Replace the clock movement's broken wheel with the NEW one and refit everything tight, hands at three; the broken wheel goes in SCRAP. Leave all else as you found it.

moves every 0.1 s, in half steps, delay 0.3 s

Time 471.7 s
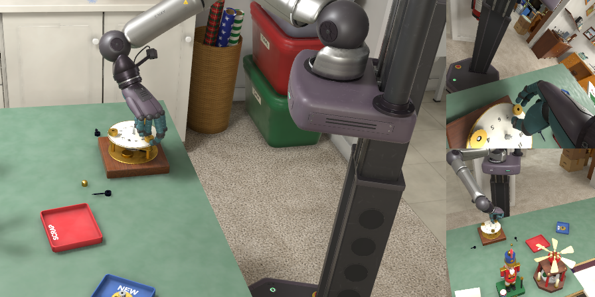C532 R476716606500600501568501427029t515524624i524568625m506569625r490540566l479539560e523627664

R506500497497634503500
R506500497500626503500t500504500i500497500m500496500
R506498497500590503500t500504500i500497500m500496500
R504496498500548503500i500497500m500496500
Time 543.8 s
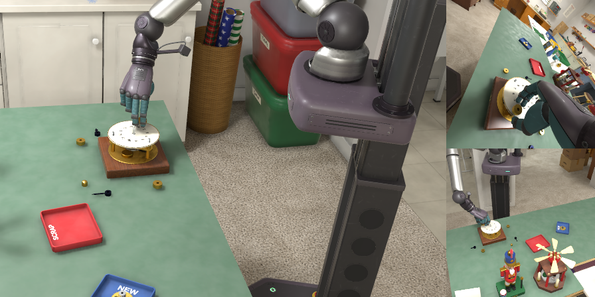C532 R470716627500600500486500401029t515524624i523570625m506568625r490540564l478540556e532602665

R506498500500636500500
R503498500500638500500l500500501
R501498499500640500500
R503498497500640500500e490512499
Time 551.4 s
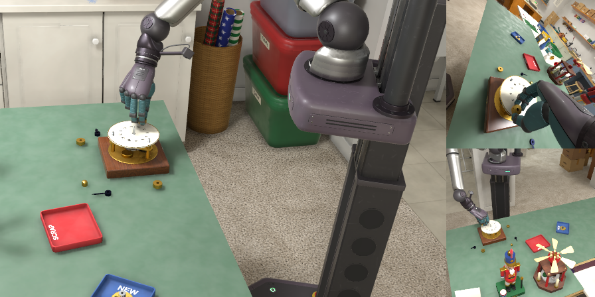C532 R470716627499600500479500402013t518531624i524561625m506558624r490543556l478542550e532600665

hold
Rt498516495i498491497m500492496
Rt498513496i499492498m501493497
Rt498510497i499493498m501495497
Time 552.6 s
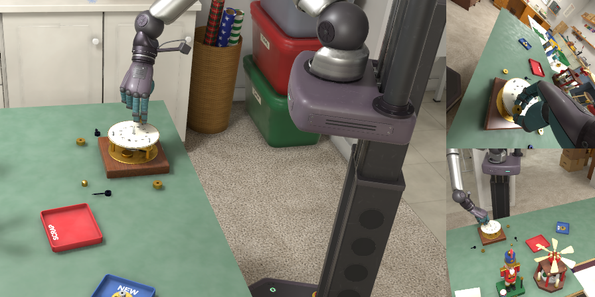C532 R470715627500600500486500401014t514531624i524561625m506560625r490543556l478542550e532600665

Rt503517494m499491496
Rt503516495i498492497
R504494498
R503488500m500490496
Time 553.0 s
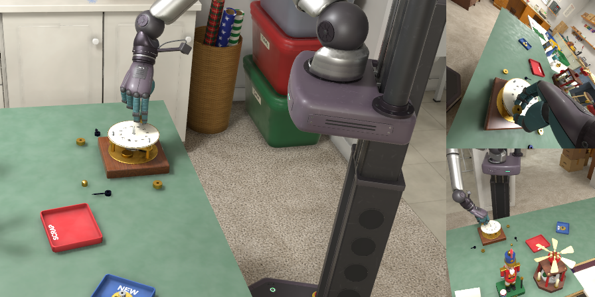C532 R470715627500600500486500401013t514532624i524562625m506560625r490543556l478542550e532600665

R503482500
R503482500
Rt501510497i499494498m501494498
hold
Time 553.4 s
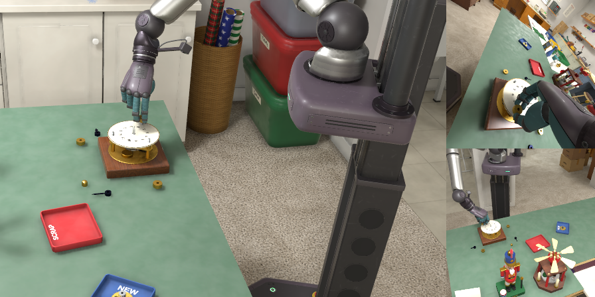C532 R471714628500600500486500401013t515532624i524562625m505559625r490543556l478542550e532599665

hold
Rt501511497
hold
R501498499
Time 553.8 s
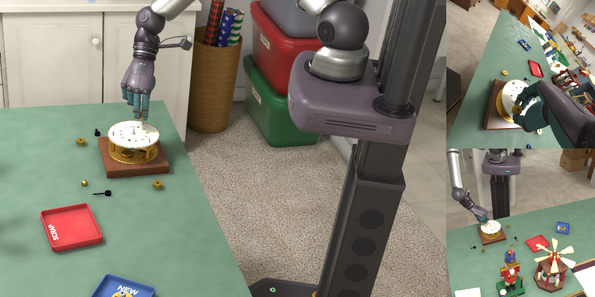C532 R471712628500600500486500401014t515531624i525561625m506559625r490543556l478542550e533598664

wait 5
R496494504500526500500
R490488510500554500500
R488488516500582500500
R488490519500594500500
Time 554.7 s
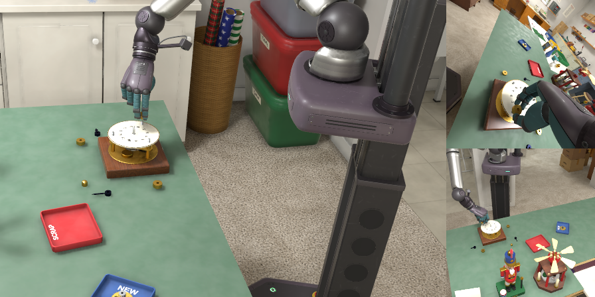C532 R471712627500600500486500401014t515531624i525561625m506559625r490543556l478542550e533598664

R488496519500600500500
R486500520500602500500t501513496i498494498m499493497
R488504519501602501500t501515495i498493498m499492496
R486504520501602501500t502517495i498492498
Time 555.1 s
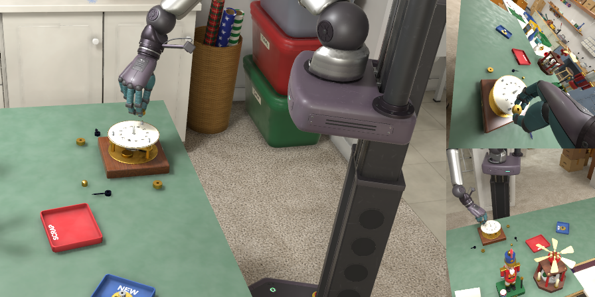C532 R469710630500600500449500414014t515531624i525561625m506559625r490543556l478542550e538593666

R486506520501602501500
R485506519501602501500e480502486
R485508519501602501500t501516495i498491497
R488510519500602500500
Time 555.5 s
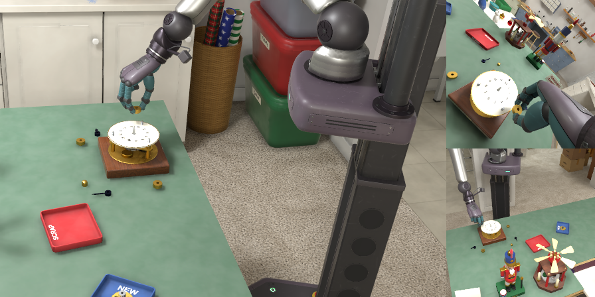C532 R466711634500600500406500466013t515532624i524562625m506559625r490543556l478542550e540589664

R488512519500602500500
R485514519501602499500e438524467
R484516518503602500500e434534465
R484518518503602500500e434542465
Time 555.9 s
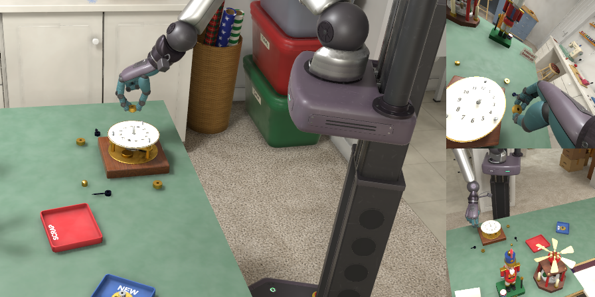C532 R463713637500600499403500526013t515532624i524562625m506559625r490543556l478542550e534591661

R485520516501602499500e435550464
R484522518500602500500e438558467
R484528518500602500500
R484534518500602500500
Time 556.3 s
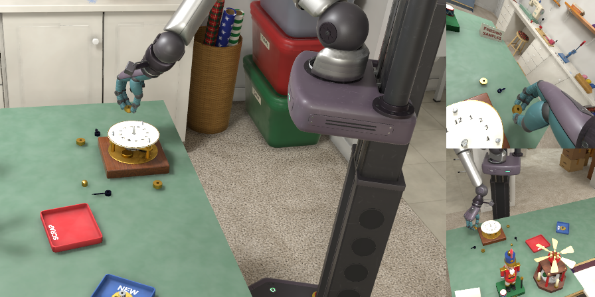C532 R461715640500600499430500571013t515532624i524562625m506559625r490543556l478542550e526595657

R485542516501600499500
R485552516501598499500
R489566514501580499500
R493576510500560500500
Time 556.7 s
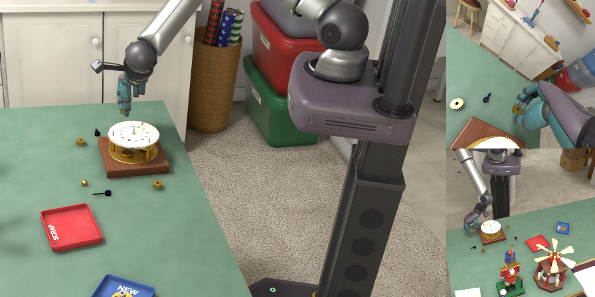C532 R458720644499600499484501599013t515532624i524562625m506559625r490543556l478542550e516605652

R499564507500534500500
R500542503
R501518501t499513496i498492497m500493497
Rt499511497i498494498m500495498
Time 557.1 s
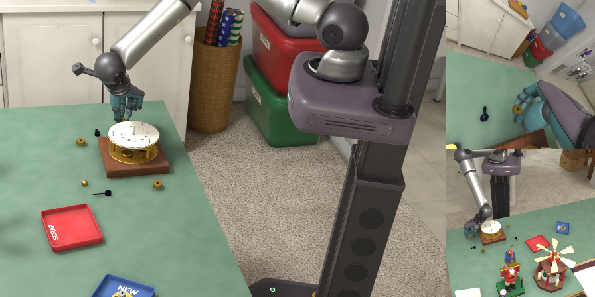C532 R455731646500600500534500594013t515532624i524562625m506559625r490543556l478542550e509621647

hold
Ri499494498
hold
Rt500509498i499496499m501496499
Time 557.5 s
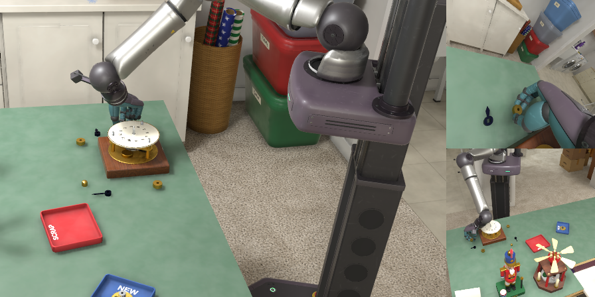C532 R455736647500600500540500592014t514532624i524561625m505559625r490543556l478542550e507626646

Rt500503500i499499500m500499500
Rt500499500i500501500m500501500
Rt500497500i500503500m499503500
Rt500495500i500505500m500505500
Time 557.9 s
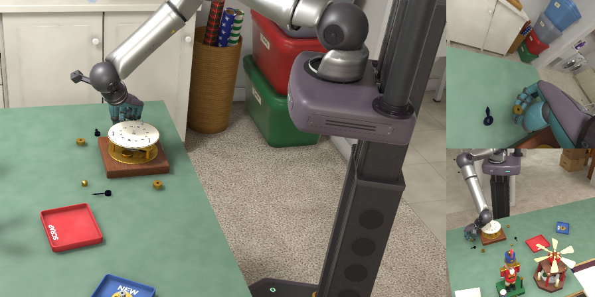C532 R455736647500600500540500592014t514531624i524561625m506559625r490543556l478542550e507626646

Rt500493500i500508500m500510500r500500503l500498503
Rt501496500i500505500m501508500r500499504
Ri500502500m501505500r500498507l501498506
Rr500499504l501499503
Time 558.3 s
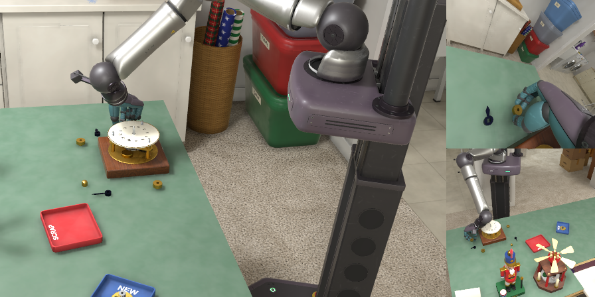C532 R455736646500600500540500592022t514527625i524566625m505563625r490543556l478542551e507626646

Rr500500504
R500494500r500500502l500500502
R503476500501500501500
R506450497503502506500t500507500i500495500m500495500r500499503l500500503
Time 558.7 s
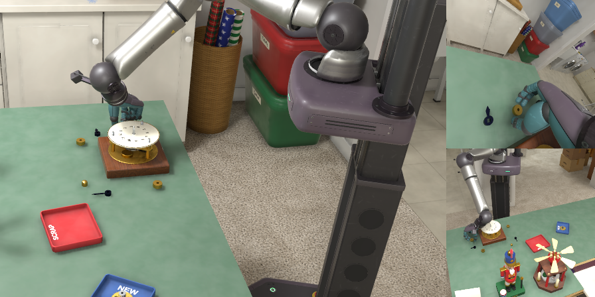C532 R455736647500600500540500592030t515524625i524569625m506570625r490541562l479540556e507626646

R518418490508504518500
R532398478514506535500i500495500m500495500e533400520
R551396466519510562500t500505498m500498499e544382520
R566408455517514584500t501516495i499492498m500492497r500500498l501500499e549388515
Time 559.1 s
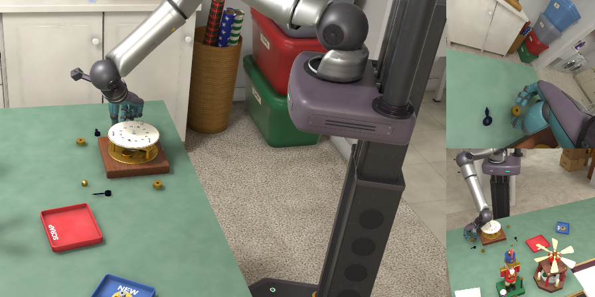C532 R455731646498600501540500591025t515527625i524567625m506567625r490540565l478539558e509620647

R576430451503516599500t500506498i499497499m500497499r500500499l501500500e552412521
R580450449488516604500t501511496i499494498m500494498r500500497l500500498e551450534
R579470451471514601500t499491503i501503501m500503502r500500501l500500501e553490555
R575484452454512596500e559530577
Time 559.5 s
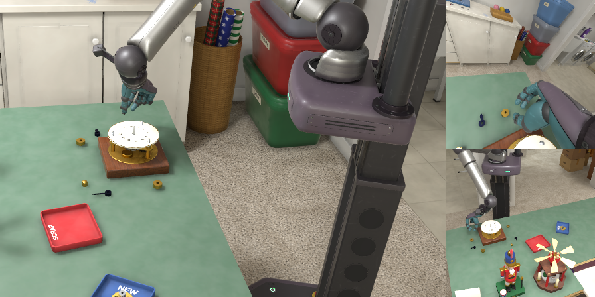C532 R461716642469594511544504590012t515535623i524562625m506563624r490540566l479539559e515605649

R571496454436508588500e580562602
R568504454422506580500t500496501
R565514454410506567500
R561524456403504551500
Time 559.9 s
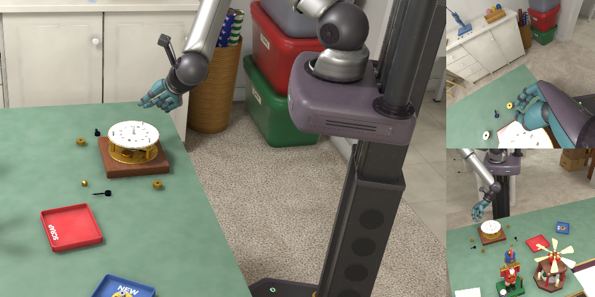C532 R472708634422562506538540583011t515535623i524561625m506561625r490540566l479539559e524600657

R557540457398502536500
R553556462403500521500
R540564469427498511500
R526564481453496503500
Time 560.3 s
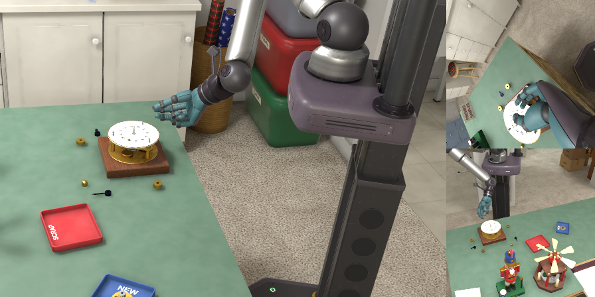C532 R482709625403523489515586549016t515532624i524562625m506563625r490540566l479539559e544616678

R511546491
R504526498
hold
R501502501500500500500
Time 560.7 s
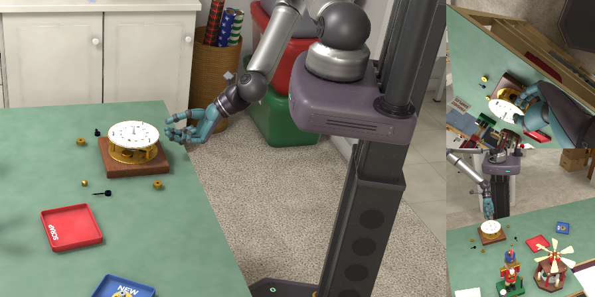C532 R490719619402506482506600503016t515532624i524562625m506563625r490540566l479539559e574638687

hold
hold
hold
hold
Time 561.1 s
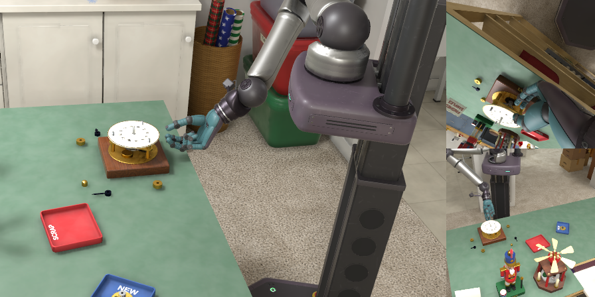C532 R490721619402506481506600501016t515532624i524562625m506563625r490540566l479539559e575638687

hold
R487500496
R473500494
R462500491
R459500491
R466500493
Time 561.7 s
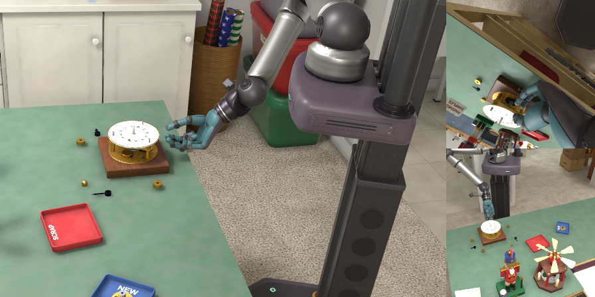C532 R489721619402506481506600501016t515532624i524562625m506563625r490540566l479539559e573639687

R476500494t500506500i500496500m500495500
R486498495
Rt500506500i500496500m500495500
R499498499t500505500i500495500m500495500
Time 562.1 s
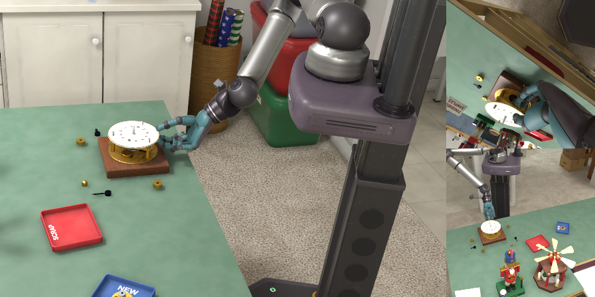C532 R482721618402506481506600501015t515532624i524562625m506562625r490540566l479539559e567639686

Rt500505500m500495500
Rt500505500i500495500m500494500
Rt500501500i500495500m500498500
Rt502518493i498493497m499492495r500500499l500500499
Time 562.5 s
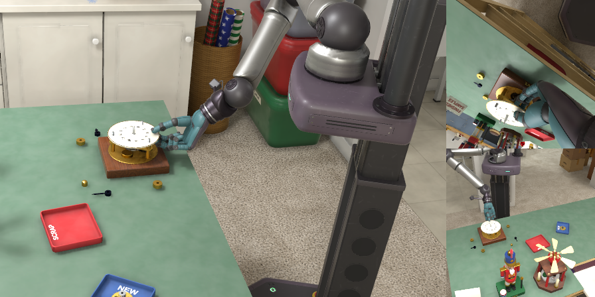C532 R481721617402506481506600501002t515539625i524556625m506556626r490540566l479539559e565639686

Rt505535481i496485492m498484489r500500497l500500497
R501492499t507546469i494480488m498478485
R501486499t507544471r500500497
R500480500i493479489r500500497l501501498
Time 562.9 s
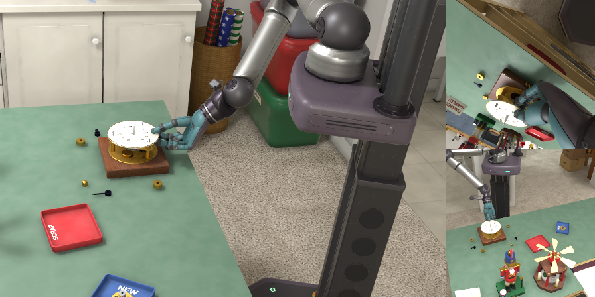C532 R481721617402506481506600501000t515540625i524553626m506553626r490540566l479539559e565639686

R501476499l501501498
R501476499r500500497l501501498
R501474499i494478488r500500497l500500498
R501476499
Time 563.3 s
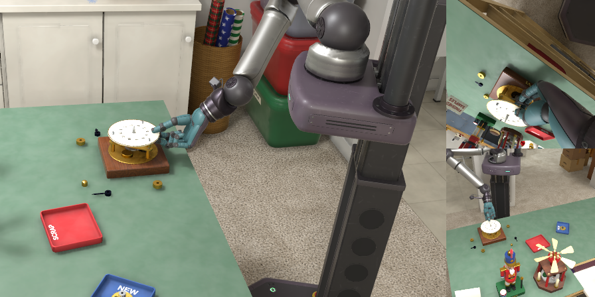C532 R481719617402506481506600501000t515543624i524553625m506553625r491540562l479540556e565636686

R501474499r499501497l500500498
R503468500
R501462499
R501470499r500501499l500501499
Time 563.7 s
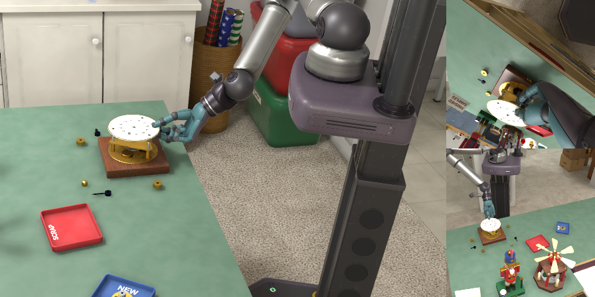C532 R481715617402506481506600501000t515543624i525553625m506553625r491540559l479540553e565632686

R501484499
hold
Rr500501499
hold
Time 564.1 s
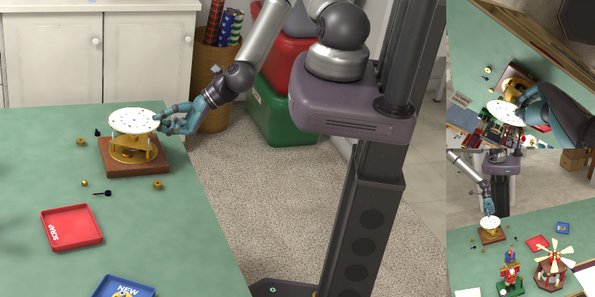C532 R481709617402506481506600501000t515543624i525553625m506553625r490541557l478541552e565627686

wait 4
R508488521
R517480546
R530478585
R539488611501498501500
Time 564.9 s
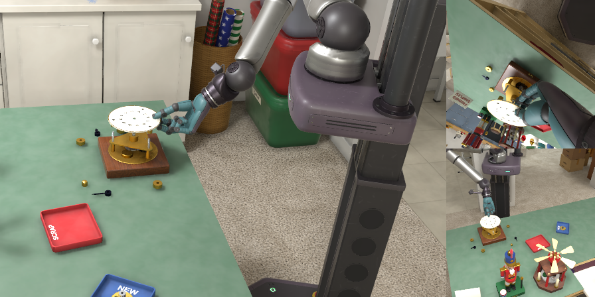C532 R481709617402506481506600501000t515543624i525553625m506553625r490542556l478542551e566627686

R544504629
R544518632
R542538627501498501500
R539556619
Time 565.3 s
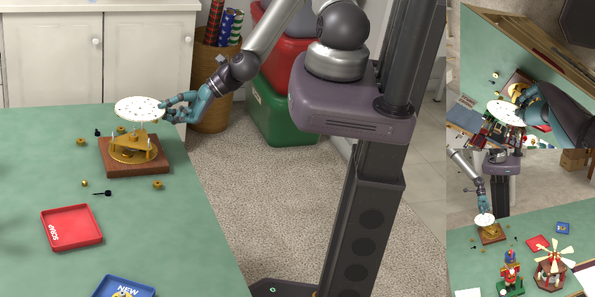C532 R484706629402506481506600501000t515543624i525553625m506553625r490542556l478542551e579620687

R536580605
R530598585500498500500
R520608557
R511606532
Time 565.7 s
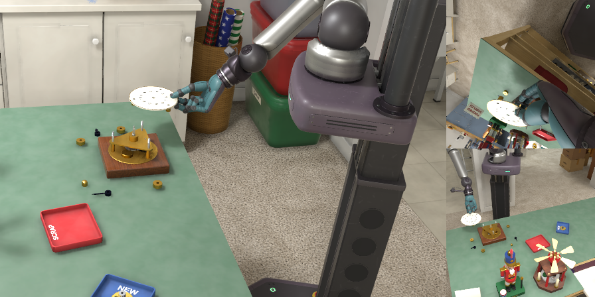C532 R491712651402505480505600502000t515543624i525553625m506553625r490542556l478542551e602624685

R505580513
R500550503
R500522500
hold
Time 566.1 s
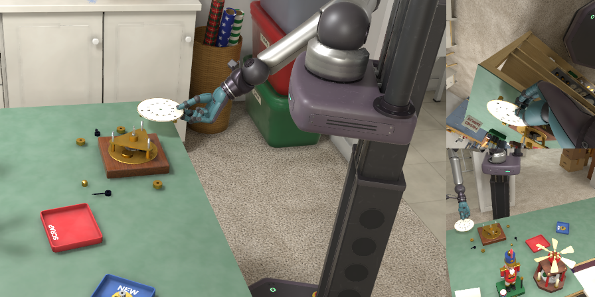C532 R495729664402505479505600502000t515543624i525553625m506553625r490542556l478542551e611642682

hold
hold
Ri493477487r500501500l500500499
hold
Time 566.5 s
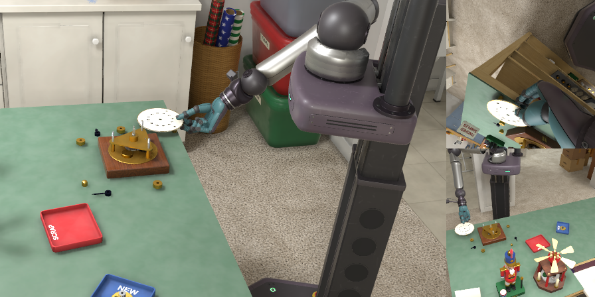C532 R496736664402505479505600502000t515543624i525553625m506553625r490542556l478542551e612648680

Rt503524489i496488495m499488494
Rt501500500i501500500m500499500r500499500l500500501
Rt500498500i501502500m500502500r500499500
Rt500496500i501504500m500504500
Rt500491499i501509499m500509499r500499502l500500501
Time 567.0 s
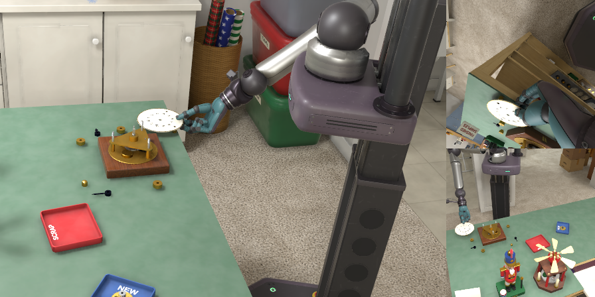C532 R495736664402505479505600502000t515542624i524554625m506554625r490543556l478542551e611648680

Rt500490500i500510500m500510500r500499504l500500501
Rt500493500i499505500m500505500l501497504
Ri498500501r500499506l501497504
R507500501l501499505
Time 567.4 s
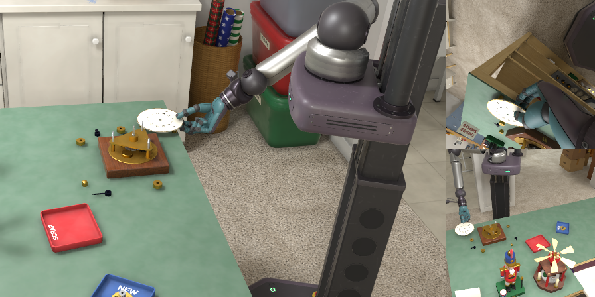C532 R495736664402505479505600502009t515536624i525560625m506560625r490541557l478542552e612648680

R519500504r500500504l500500504
R533500506r500500502
R544498506r500500502
R544498506l501500501
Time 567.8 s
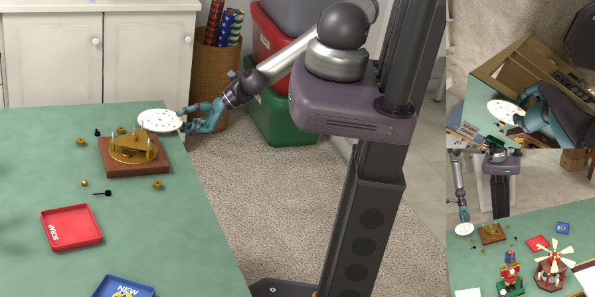C532 R496736664402505479505600502017t515531624i524562626m506563625r490540564l479539557e612648680

R534498505
R518488501503498500500
R504468496507494501500
R488442483524484503500
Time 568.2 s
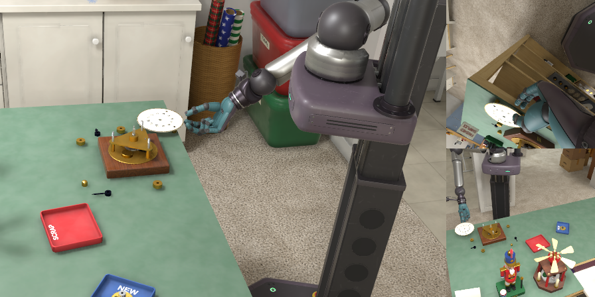C532 R503736666402505479505600502017t515531624i523562626m506563625r490540566l479539559e618648678

R472424468548468504500
R457420452569452505500e404378547
R450428442584442504500e356354548
R444438437586438504500e314346534
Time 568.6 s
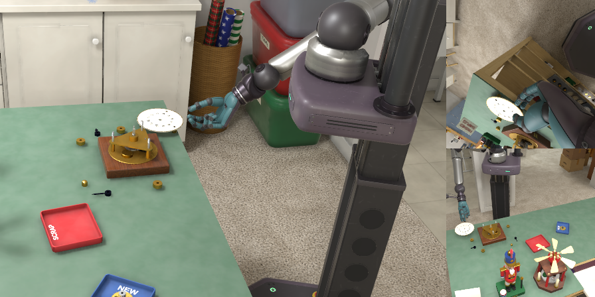C532 R503730664404506474504599510017t515531624i523562626m506563625r490540566l479539559e620644678

R444448434586436501500e285346507
R443454432586434499500t500493500i500508500m501507500e273350473
R443460432586432496500
R443462430586432493500
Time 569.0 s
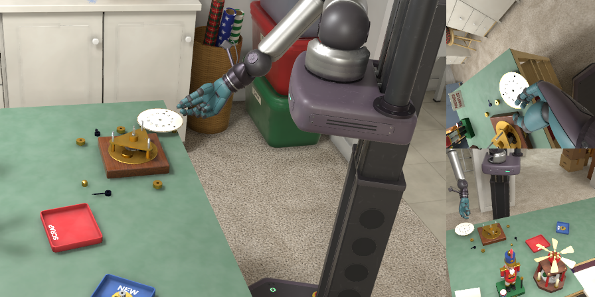C532 R495718653419526448488580559017t515531624i523562626m506563625r490540566l479539559e590614686

R441466428585430492500m500502500
R441470425582428489500
R442474424580428488500
R444476423579426486500
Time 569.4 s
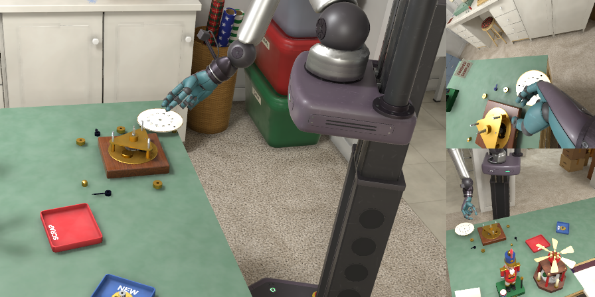C532 R487713642441554440464549580030t515524624i523570626m507570625r490540566l479539559e561596677

R444478420579426483500
R444482420577424482500
R442486418574424479500
R448492424569428479500
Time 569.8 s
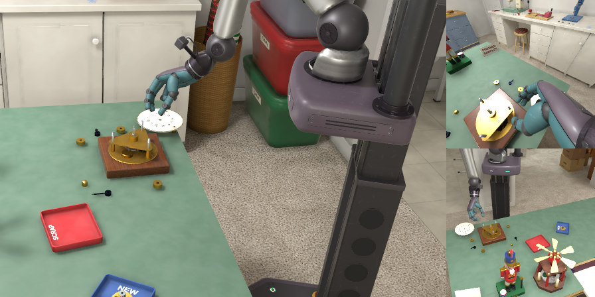C532 R478710630470584454432515572031t515524624i523570626m506570625r490540566l479539559e532580651

R455498434557436483500
R470502450541454486500
R484502474524474492500
hold
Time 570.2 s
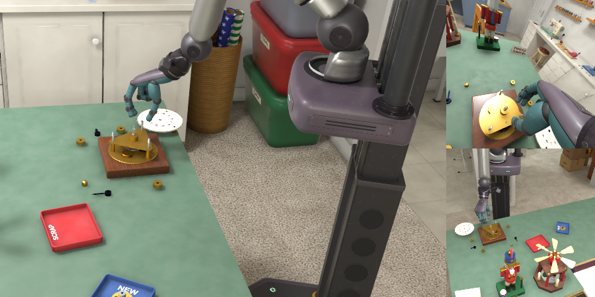C532 R468709617496599490406500535031t515524624i523570626m506570625r490540566l479539559e518572610

hold
hold
hold
hold
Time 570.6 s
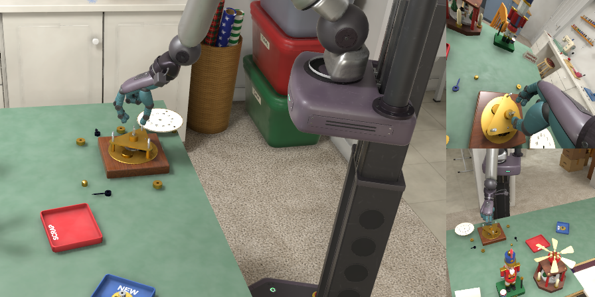C532 R466709614500600501403500524031t515524624i523570626m506570625r490540566l479539559e516573601

R504500501
R504500504
hold
hold
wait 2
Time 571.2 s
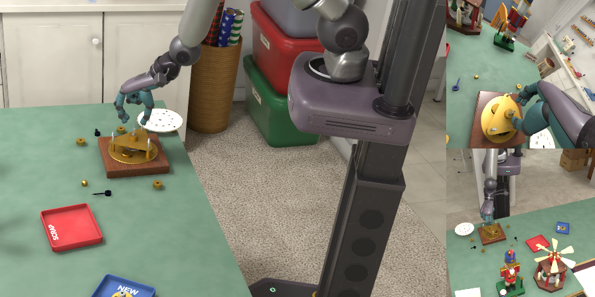C532 R466709615500600501403500524031t515524624i523570626m506570625r490540566l479539559e516573601

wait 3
R503514500
R504530498
R504548498
R503554500499500501500
R501546501
